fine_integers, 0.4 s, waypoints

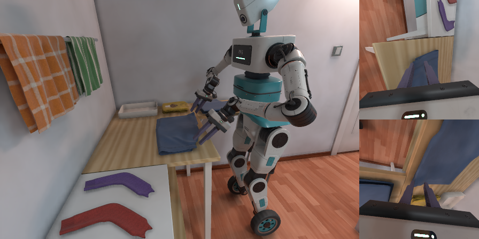R 353 -256 832, 49 -25 -84, 87 20 45, 33. L 444 182 839, 71 -7 -70, 70 1 72, 34. Base. Camera 663 994 1322, -14 -91 -40, -98 18 -6
35250,-25605,83163,16854,19466,1844,3256,44442,18218,83896,17516,17071,6628,3399,0,0,0

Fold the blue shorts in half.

35996,-21646,85549,15220,21513,991,3656,43038,20417,86402,16561,18517,5676,3799,17,1,0
